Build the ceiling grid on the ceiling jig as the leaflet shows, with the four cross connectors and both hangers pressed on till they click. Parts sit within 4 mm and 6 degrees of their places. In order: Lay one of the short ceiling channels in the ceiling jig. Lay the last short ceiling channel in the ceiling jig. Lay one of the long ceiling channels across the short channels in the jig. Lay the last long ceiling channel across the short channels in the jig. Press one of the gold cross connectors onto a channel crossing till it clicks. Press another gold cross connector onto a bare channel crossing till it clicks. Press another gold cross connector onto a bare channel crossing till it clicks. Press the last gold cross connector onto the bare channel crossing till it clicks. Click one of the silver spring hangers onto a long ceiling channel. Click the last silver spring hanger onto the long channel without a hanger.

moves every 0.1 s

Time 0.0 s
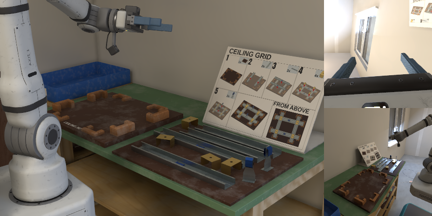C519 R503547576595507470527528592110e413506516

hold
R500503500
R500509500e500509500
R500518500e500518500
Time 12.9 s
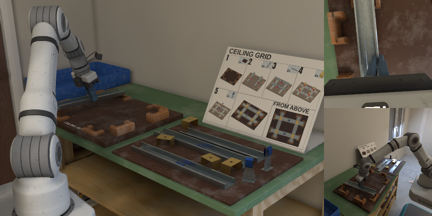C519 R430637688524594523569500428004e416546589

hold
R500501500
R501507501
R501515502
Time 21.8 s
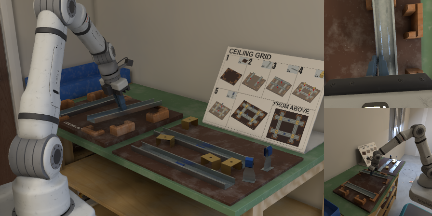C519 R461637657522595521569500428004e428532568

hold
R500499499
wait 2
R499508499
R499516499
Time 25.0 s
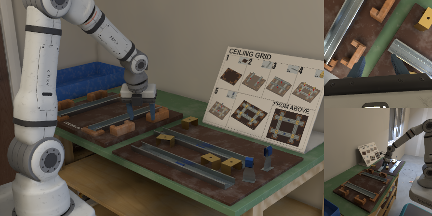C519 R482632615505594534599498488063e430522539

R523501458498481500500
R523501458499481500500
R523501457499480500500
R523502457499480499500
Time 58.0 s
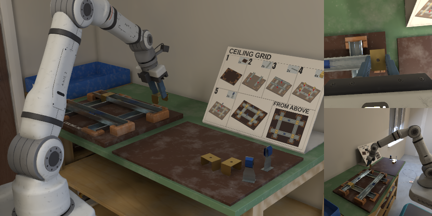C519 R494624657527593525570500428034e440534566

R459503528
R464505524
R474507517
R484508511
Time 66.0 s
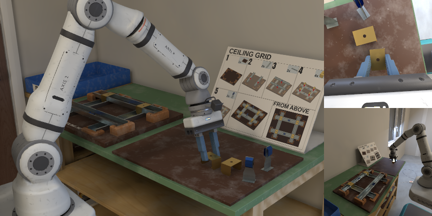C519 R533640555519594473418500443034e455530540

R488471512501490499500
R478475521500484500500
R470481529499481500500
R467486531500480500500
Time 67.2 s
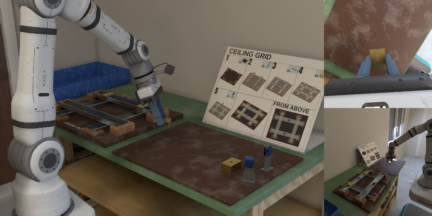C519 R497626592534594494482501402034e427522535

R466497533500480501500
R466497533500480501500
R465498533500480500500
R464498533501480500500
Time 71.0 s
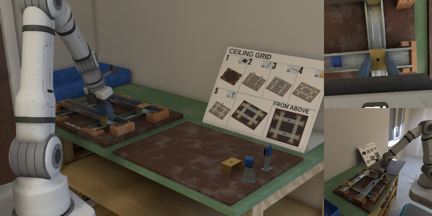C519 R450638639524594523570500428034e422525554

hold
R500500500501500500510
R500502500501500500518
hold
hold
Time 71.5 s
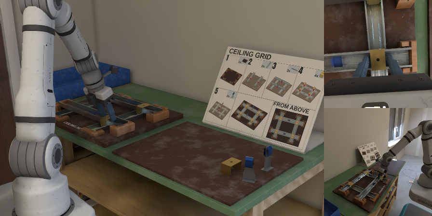C519 R450639639524594523570500428050e422525554

hold
R501498499
R503489497
R508479493
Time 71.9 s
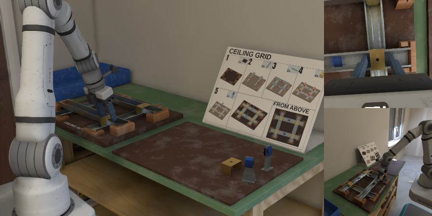C519 R450637638524594523570500428052e422525553

R521477482
R534482470
R541488463
R543492462
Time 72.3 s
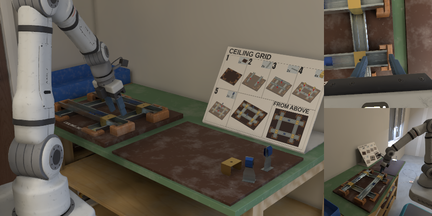C519 R462629627524594524570501428052e422522541

R543495462
R544496462
R543497461
R544498461
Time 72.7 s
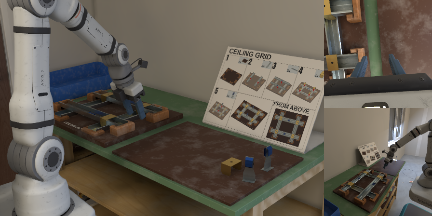C519 R479628611524594524570501428052e422521533

R544500461
R544500462
R544501462
R544502462
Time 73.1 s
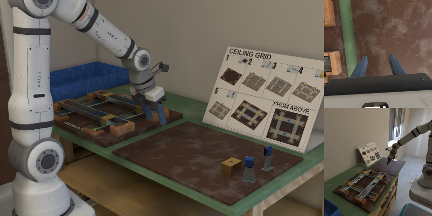C519 R496627594524594524570501428052e424521530

R544503461500500499500
R544503461
R544503461
R545504462
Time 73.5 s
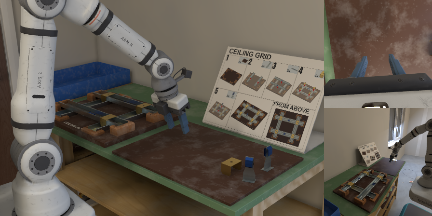C519 R513629578524594524570501429052e430521530

R545505462
R544506461
R544507461
R543508462
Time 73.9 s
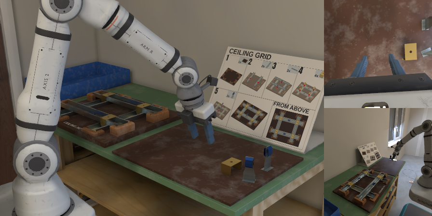C519 R530631561524594524570500429052e442524529

R540510465
R535510469
R526510477
R518508485
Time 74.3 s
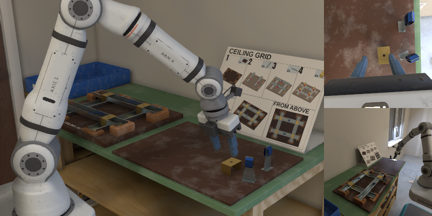C519 R544634548524594524570500429052e454528526

R509505493500500499500
hold
hold
hold
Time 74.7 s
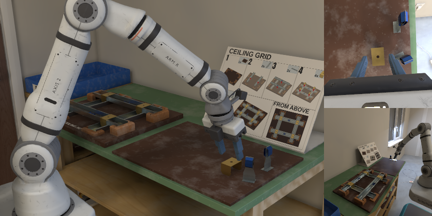C519 R546636546525594524570500429052e456528526

R501508502
R502515503
R502518503500501500500
R501515501500501500460
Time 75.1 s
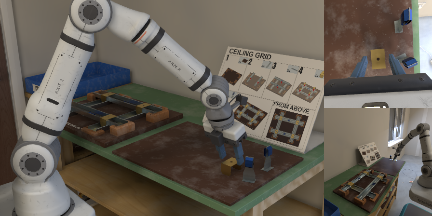C519 R547641547525594524570500428052e459530526

R499509500500500500460
R500505500500500500460
R500501500500500500460
R500500500500500500464
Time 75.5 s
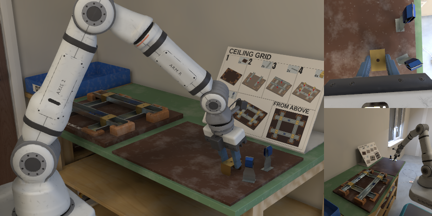C519 R547643547525594524570500428034e460531527

hold
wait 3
R499488501
R496476504
R482472515
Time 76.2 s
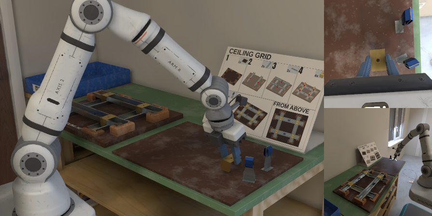C519 R547639548525594524570500428034e457529527

R469477527
R460483536
R459487538
R458491537
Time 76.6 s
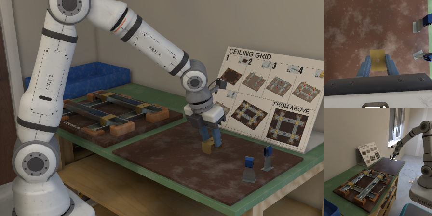C519 R533631561525594523569499428034e443524529

R458492537
R457493538
R457494538
R458495538
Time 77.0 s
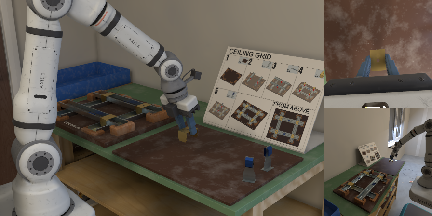C519 R516628578525594523569499428034e432522530

R458495538
R458495538
R457496538
R457496538
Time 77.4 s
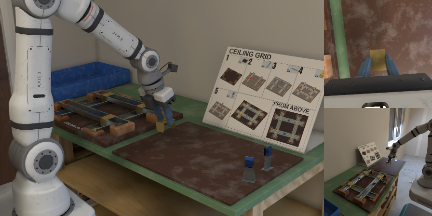C519 R499626594525594524569499428034e425521530

R457497539
R457497539
R458498539
R458498538
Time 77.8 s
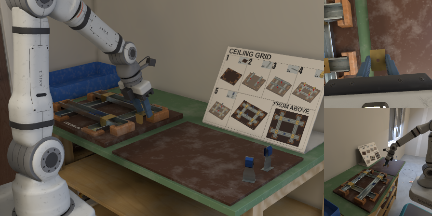C519 R482625610525594524569499428034e422521532

R458498539
R457498539500500500500
R457499539
R457499539
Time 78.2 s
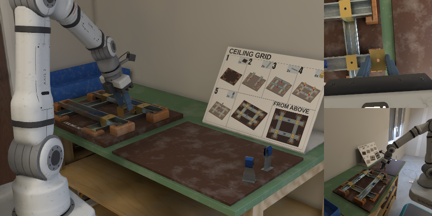C519 R465624626526594524569499428034e422522539

R458499539500500501500
R458500539
R458500539
R457501538
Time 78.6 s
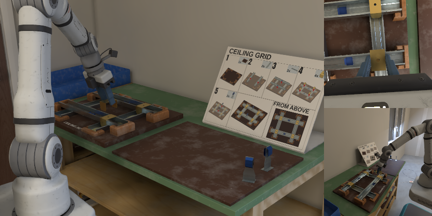C519 R449624643525594523569499428034e420524549

R457501538
R457502538
R458502539
R458503539
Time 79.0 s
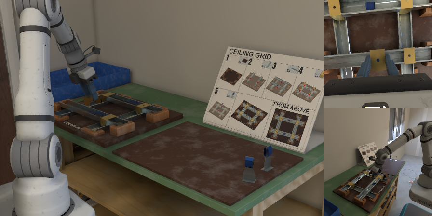C519 R432625659525594523569500428034e416529563

R458503538
R461504534
R466505530
R475506523
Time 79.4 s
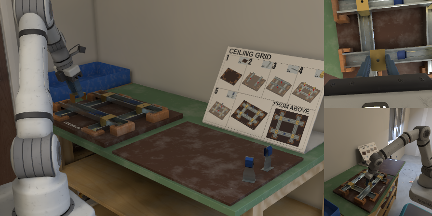C519 R416626674525594523569500428034e410535575

R482505516
R491503508
hold
hold
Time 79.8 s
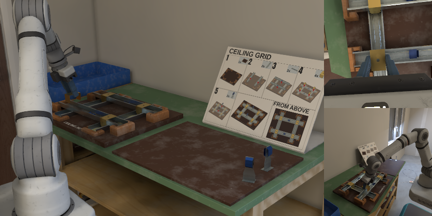C519 R411628679525594524569500428034e408538579

hold
hold
hold
R500505500
R500511500
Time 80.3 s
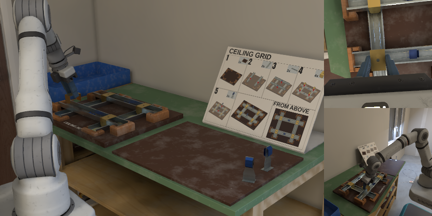C519 R412629679525594524569500428034e408538580

R500514500
R500514500
R500514499501500500500
R500514499
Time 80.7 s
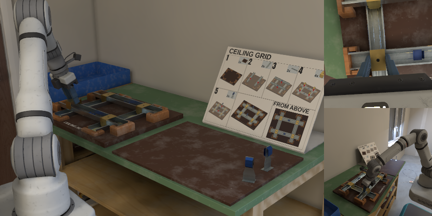C519 R412635679525594524569501428034e408540581

R500514499
R500514500
R501514501
R501513501
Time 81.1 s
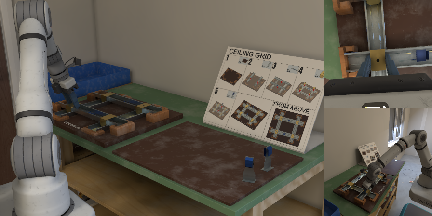C519 R412639678525594525569501428034e407541583

R502513501
hold
R501508501
R500502500
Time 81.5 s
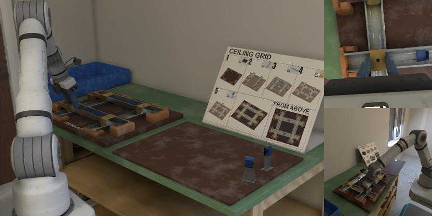C519 R412639678525594525569501428034e407541583

R500498500
R500495500
hold
hold
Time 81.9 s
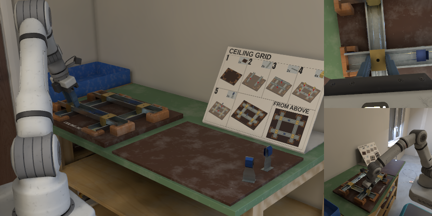C519 R412638679524594525569501428034e408541582

R500498500
hold
R500499500499500499510
R500501500
R500503499500499499518
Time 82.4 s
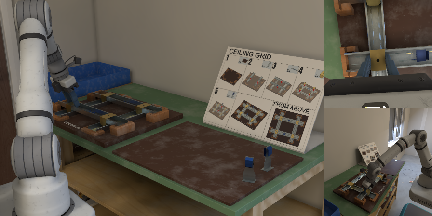C519 R412638679524594524569501428036e408541583

hold
R500501500500500500500
hold
R501498500
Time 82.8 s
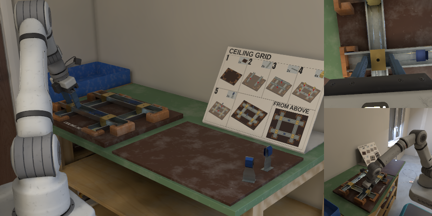C519 R412639679525594525569501428052e407541583

R504489496500501500500
R509480492500503500482
R521478480500506500500
R533481469500508500500
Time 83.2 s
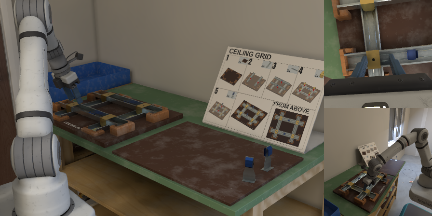C519 R416632675526594524566501425050e409537578

R540486462500509500500
R542489461499509500500
R542492462499510499500
R543493461499510499500
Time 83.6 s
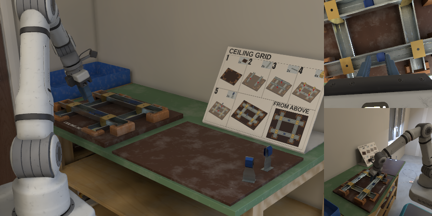C519 R432628659528594520556501417034e415530565

R543494461500510500500
R542494461500510500500
R542494461500510500500
R542495461499510499500
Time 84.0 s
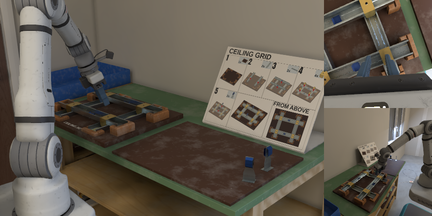C519 R449625642531594516544501410034e420525553

R543496460499510499500
R542496460499510500500
R542496461500510500500
R542496461500510499500
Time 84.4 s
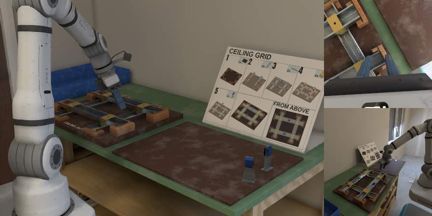C519 R465624625532594511531501405034e422522542

R543497461500510499500
R543497461499510500500
R543498461499510500500
R542498461499510499500
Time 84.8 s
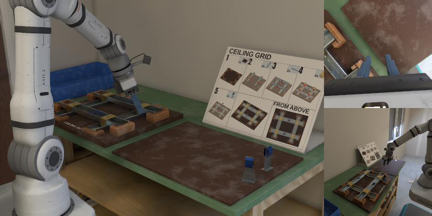C519 R482623608534594507518501402034e423521535

R542498461500509499500
R543498461500509499500
R543499461500510499500
R543499461499510499500
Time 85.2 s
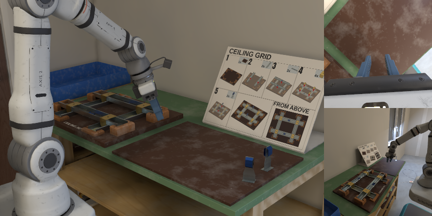C519 R499622591535594502504501400034e424521531

R543499461499510500500
R543499461500510500500
R543499461500510499500
R543500461499510499500
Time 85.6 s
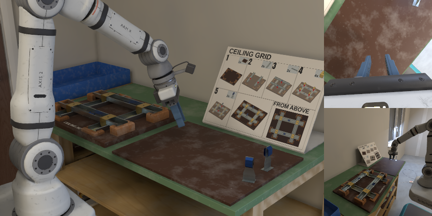C519 R515622574535594498490501400034e428521531

R543501461499510499500
R544501461500509499500
R543501461500509499500
R543502461499510500500
